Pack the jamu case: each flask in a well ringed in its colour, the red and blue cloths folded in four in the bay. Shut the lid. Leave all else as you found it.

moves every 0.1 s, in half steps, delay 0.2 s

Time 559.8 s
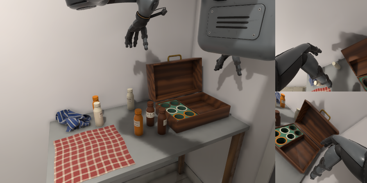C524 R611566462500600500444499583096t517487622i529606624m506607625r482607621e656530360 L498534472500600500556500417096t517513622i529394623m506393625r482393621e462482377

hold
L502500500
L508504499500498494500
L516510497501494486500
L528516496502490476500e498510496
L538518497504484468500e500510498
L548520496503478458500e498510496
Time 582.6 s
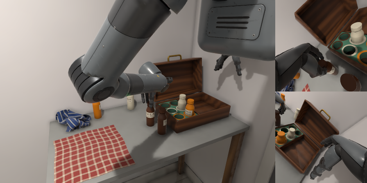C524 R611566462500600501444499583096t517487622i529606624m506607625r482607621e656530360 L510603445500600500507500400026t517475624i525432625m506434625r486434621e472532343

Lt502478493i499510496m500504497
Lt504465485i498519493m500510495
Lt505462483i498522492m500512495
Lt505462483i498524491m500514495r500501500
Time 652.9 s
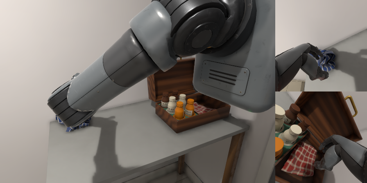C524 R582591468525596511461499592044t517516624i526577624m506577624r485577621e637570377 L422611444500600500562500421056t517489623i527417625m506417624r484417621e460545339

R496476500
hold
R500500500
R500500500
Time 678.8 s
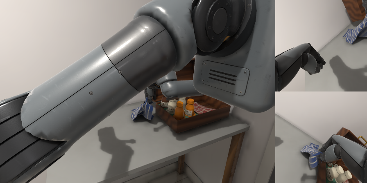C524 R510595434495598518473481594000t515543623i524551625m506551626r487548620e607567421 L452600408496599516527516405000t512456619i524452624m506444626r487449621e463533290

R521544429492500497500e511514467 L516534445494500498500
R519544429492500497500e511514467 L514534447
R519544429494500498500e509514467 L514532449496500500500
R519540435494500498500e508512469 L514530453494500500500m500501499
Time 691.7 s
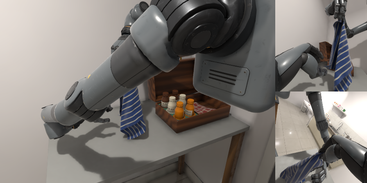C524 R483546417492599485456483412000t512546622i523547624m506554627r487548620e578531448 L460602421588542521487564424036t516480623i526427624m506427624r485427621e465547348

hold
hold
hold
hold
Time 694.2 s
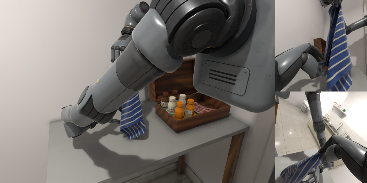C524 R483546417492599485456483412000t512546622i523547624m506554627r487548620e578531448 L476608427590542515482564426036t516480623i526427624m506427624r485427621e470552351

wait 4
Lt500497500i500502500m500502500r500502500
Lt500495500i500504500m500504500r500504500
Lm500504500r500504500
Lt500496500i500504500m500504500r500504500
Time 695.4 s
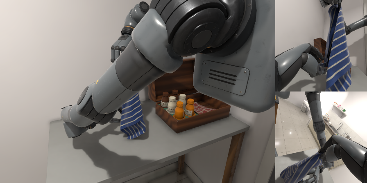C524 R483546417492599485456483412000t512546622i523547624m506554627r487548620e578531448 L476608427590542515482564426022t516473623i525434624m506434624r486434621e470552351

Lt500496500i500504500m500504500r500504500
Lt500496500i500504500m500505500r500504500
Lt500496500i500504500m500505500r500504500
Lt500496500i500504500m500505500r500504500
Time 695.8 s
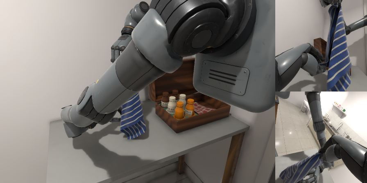C524 R483546417492599485456483412000t512546622i523547624m506554627r487548620e578531448 L476608427590542515482564426014t516469623i525438624m506438624r486438621e470552351

Lt500496500i500504500m500505500r500504500
Lt500496500i500505500m500505500r500504500
Lt500496500i500505500m500505500r500504500
Lt500496500i500505500m500505500r500505500
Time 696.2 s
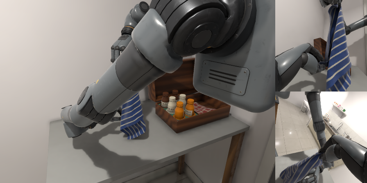C524 R483546417492599485456483412000t512546622i523547624m506554627r487548620e578531448 L476608427590542515482564426002t517463624i524444625m506445625r487443621e470552351

Lt500495500i499505500m500505500r500505500
Lt500494500i499506499m500505500r500505500
Lt501496499i500504499m500502499r500505500
Lt502479492i499513495m500507496
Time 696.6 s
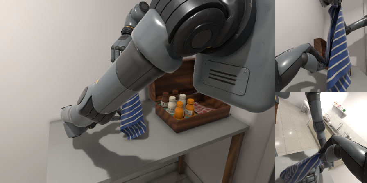C524 R483546417492599485456483412000t512546622i523547624m506554627r487548620e578531448 L476608427590542515482564426000t516463625i524447626m506449626r487449621e470552351

Lt505464483i498522490m500513493
Lt507455474i498528486m500515492
Lt508458476
hold
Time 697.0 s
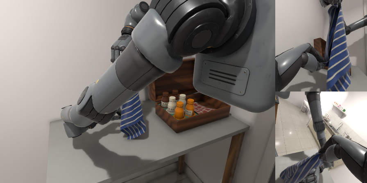C524 R483546417492599485456483412000t512546622i523547624m506554627r487548620e578531448 L476608427590542515482564426000t515458623i524448626m506452624r487452621e470552351

hold
Lt509463477m500514492
hold
hold
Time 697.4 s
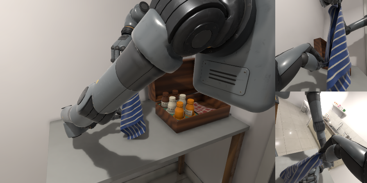C524 R483546417492599485456483412000t512546622i523547624m506554627r487548620e578531448 L476608427590542515482564426000t514455623i524450625m506451625r487453621e470552351

hold
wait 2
R508496505 L493492508500498504500
R515492511 L485482519499494510500
R525490520 L474470530499492518500
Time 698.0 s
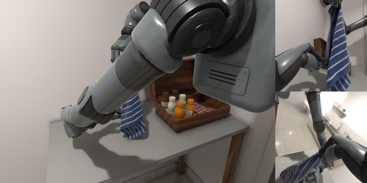C524 R483546417492599485456483412000t512546622i523547624m506554627r487548620e579531448 L476607427589542515482564426000t514455623i524450625m506451625r487453621e470552350

R530488524 L469460540498490522500
R534490531 L464450545498486526500
R536490533 L462444547498484528500
R533494535 L464442547498486528500
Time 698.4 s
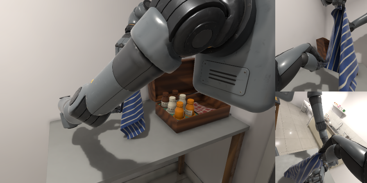C524 R488544422492599485456483412000t512546622i523547624m506554627r487548620e584532450 L469601434582554520478561424000t514455622i524450625m506451625r487453621e465549344

R531496536 L466438548498486528500e467464483
R529500536 L468438546498486528500e467460485
R529504538 L469440544498486528500e471460490
R527506538 L473440544498484528500
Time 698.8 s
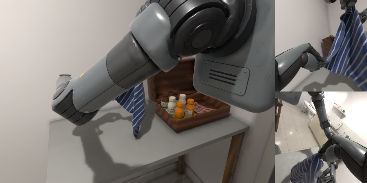C524 R496543430492598485456483412000t512546622i523547624m506554627r487548620e590532452 L461588445566571526474554420000t514455622i524450625m506450625r487453621e458542340

R523508538 L475438544498486528500
R521512540 L477436542498486528500
R519516542 L479438541498486528500
R519518544 L483438541498486528500
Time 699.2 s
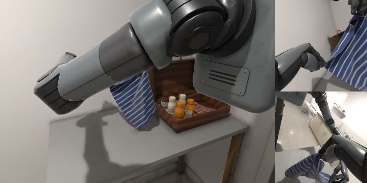C524 R501544437492599485456483412000t512546622i523547624m506554627r487548620e593532453 L455577454549582530472547416000t514455622i524450625m506450625r487453621e454535340

R515518541 L485438541498486528500
R511520541 L489440537500486528500e483446511
R509520539 L492444531500488526500
R506516531 L494456524498490520500
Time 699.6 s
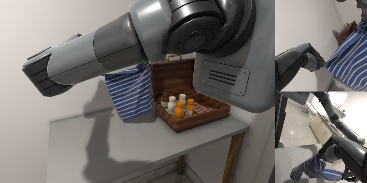C524 R505548448492598484456483412000t512546622i523547624m506554627r487548620e596532454 L449562464524591533472539412000t514455622i524450625m506450625r487453621e449522342

R502510520 L499470518499494512500
R499504510 L499484508500496506500
hold
hold
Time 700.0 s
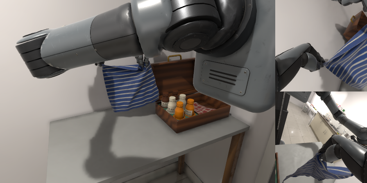C524 R506552454492598484456483412000t512546622i523547624m506554627r487548620e596532454 L448554469511594533473535410000t514455622i524450625m506450625r487453621e448516344

hold
L500500500
hold
hold
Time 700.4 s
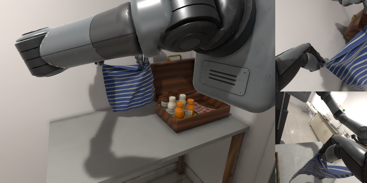C524 R505552454492599485456483412000t512546622i523547624m506554627r487548620e596532454 L448553469510594533473534410000t514455622i524450625m506450625r487453621e448516344

hold
hold
hold
hold
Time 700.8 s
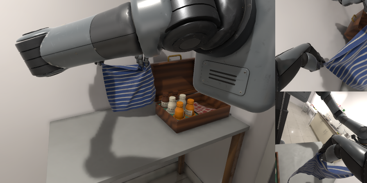C524 R505552454492599485456483412000t512546622i523547624m506554627r487548620e596532454 L448554469510594533473534410000t514455622i524450625m506450625r487453621e448516344

hold
hold
hold
hold
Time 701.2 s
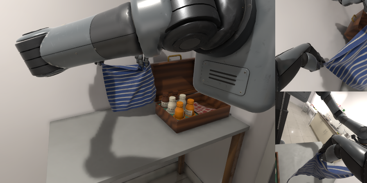C524 R506552454492599485456483412000t512546622i523547624m506554627r487548620e596532454 L448554469510594533473534410000t514455622i524450625m506450625r487453621e448516344

hold
hold
hold
hold
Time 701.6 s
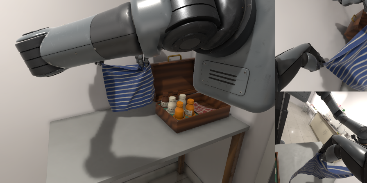C524 R505552454492599485456483412000t512546622i523547624m506554627r487548620e596532454 L448554469510594533473535410000t514455622i524450625m506450625r487453621e448516344

hold
hold
hold
hold
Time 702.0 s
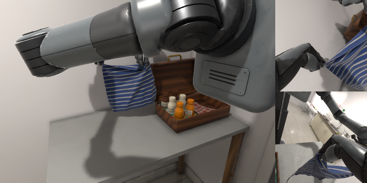C524 R506552454492599485456483412000t512546622i523547624m506554627r487548620e596532454 L448554469510594533473535410000t514455622i524450625m506450625r487453621e448516344

hold
hold
hold
hold
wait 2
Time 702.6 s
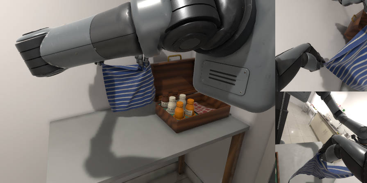C524 R505552454492599485456483412000t512546622i523547624m506554627r487548620e596532454 L448554469510594533473534410000t514455622i524450625m506450625r487453621e448516344

hold
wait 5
R501514492 L496514494
R499530484500502500500 L493530485
R496548474500504500500 L490548477
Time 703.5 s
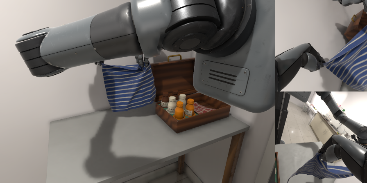C524 R505552454492599485456483412000t512546622i523547624m506554627r487548620e596532454 L448554469510594533473534410000t514455622i524450625m506450625r487453621e448516344

R495560465500504500500e515528487 L486560469
R492566453e513530483 L481566456498500502500
R488564445498502502500e509534481 L480564446496500502500
R483558435 L481560438494500502500
